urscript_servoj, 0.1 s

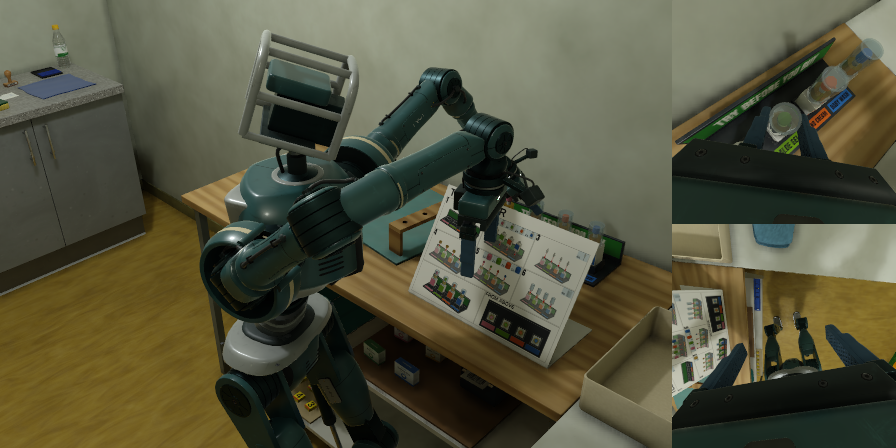R joints 134 18 -102 84 -49 97 -116, 414 -49 445, 0 0 -100, 0 -100 0, 110. L joints -27 121 -51 83 -105 -24 -118, 343 722 131, 60 25 -76, 38 -92 0, 37. Torso joints 441. Base. Camera 691 -1011 1073, -43 75 -50, 88 48 -4
servoj([2.3400, 0.3204, -1.7884, 1.4668, -0.8552, 1.6983, -2.0300]) # right
rq_move(0) # right
servoj([-0.4769, 2.1171, -0.8890, 1.4466, -1.8375, -0.4147, -2.0544]) # left
rq_move(168) # left
set_torso([0.441])
set_base([0.000, 0.000, 0.0000])

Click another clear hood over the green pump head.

servoj([2.3409, 0.3207, -1.7880, 1.4666, -0.8548, 1.6989, -2.0302]) # right
servoj([-0.4843, 2.1395, -0.8995, 1.4520, -1.8502, -0.4284, -2.0224]) # left
rq_move(194) # left
set_base([0.000, 0.000, -0.0002])
